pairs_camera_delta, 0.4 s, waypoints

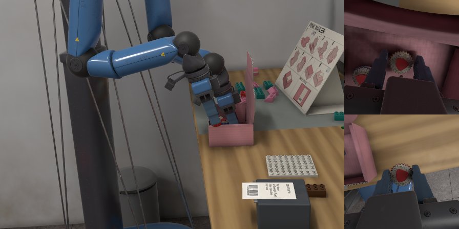R 121 8 1425, 37 88 30, -5 33 -94, 37. L 208 39 1640, 37 88 29, -5 33 -94, 48. Base. Camera 611, -6 -94 -33

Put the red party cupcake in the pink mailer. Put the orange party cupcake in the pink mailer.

R: position x=+2 y=-7 z=+25 grip=-5 | L: position x=-25 y=-60 z=-17 | base forward=+0 left=+0 turn_left=+0.0
